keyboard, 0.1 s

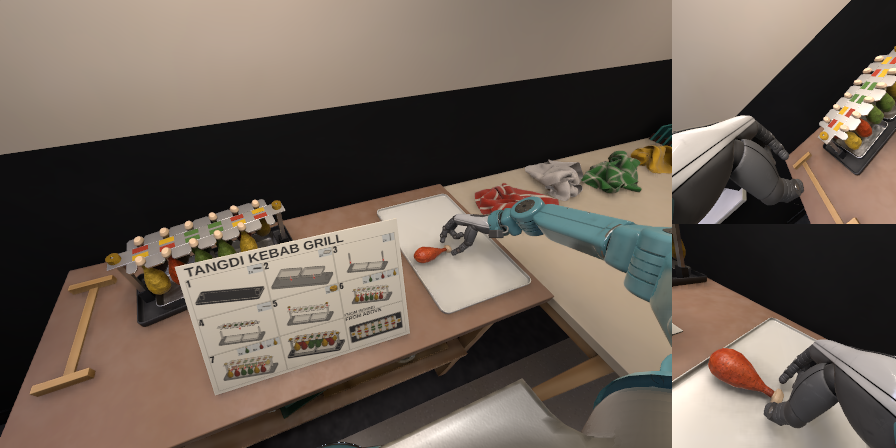R 327 596 499, -32 94 -13, -37 1 93, 20, tips 15 22 124, 15 72 126, 6 44 74. L -502 295 214, 0 100 0, 34 0 -94, 20, tips 15 -22 124, 15 -71 126, 6 -43 74. Base. Head -20 46. Camera 629, 0 71 70, 100 0 0

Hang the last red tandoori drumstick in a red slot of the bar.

R> f2 x1
